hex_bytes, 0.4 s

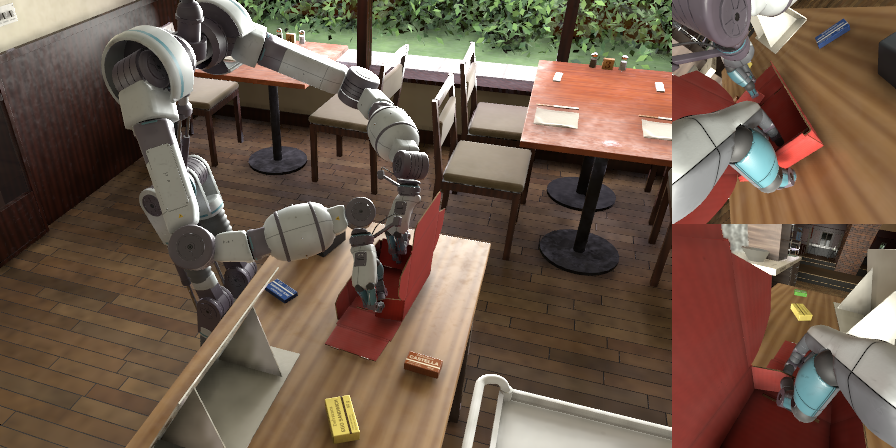R 107 1064 1236, 35 93 -12, -35 1 -94, 0, tips 24 50 132, 28 68 134, 9 56 79. L 185 1050 1476, 21 98 7, 39 -15 91, 26, tips 22 -31 154, 21 -99 155, 9 -54 93. Base. Camera 1111, -1 54 84, 100 1 0

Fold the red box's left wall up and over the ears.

800800800800800800FF180080080080080080080080080080381880D800800800D767F67BF8007F87F38007F27FE7FE800800800
